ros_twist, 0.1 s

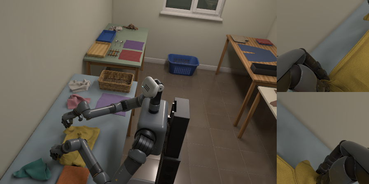R 661 -78 897, 13 1 -99, 97 18 13, 0, tips 15 38 124, 24 52 125, 6 53 125, -13 48 121. L 617 168 867, 12 -3 -99, -98 17 -13, 0, tips 16 -38 124, 24 -54 125, 6 -54 126, -13 -48 121. Base. Camera 51 1061 2098, 8 -82 -57, -98 -16 9

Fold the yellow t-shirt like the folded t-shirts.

right_twist: {linear: {x: -0.088, y: 0.001, z: 0.017}, angular: {x: 0.06, y: -0.26, z: -0.25}}
right_gripper: {position: 0.000}
right_thumb: {thumb_x: 0.000, thumb_y: 0.000, thumb_z: 0.000}
right_index: {index_x: 0.000, index_y: 0.000, index_z: 0.000}
right_middle: {middle_x: 0.000, middle_y: 0.000, middle_z: 0.000}
right_ring: {ring_x: 0.000, ring_y: 0.000, ring_z: 0.000}
left_twist: {linear: {x: -0.033, y: -0.005, z: 0.007}, angular: {x: -0.03, y: -0.17, z: -0.01}}
left_gripper: {position: 0.000}
left_thumb: {thumb_x: 0.000, thumb_y: 0.000, thumb_z: 0.000}
left_index: {index_x: 0.000, index_y: 0.000, index_z: 0.000}
left_middle: {middle_x: 0.000, middle_y: 0.000, middle_z: 0.000}
left_ring: {ring_x: 0.000, ring_y: 0.000, ring_z: 0.000}
cmd_vel: {linear: {x: 0.000, y: 0.000}, angular: {z: 0.00}}
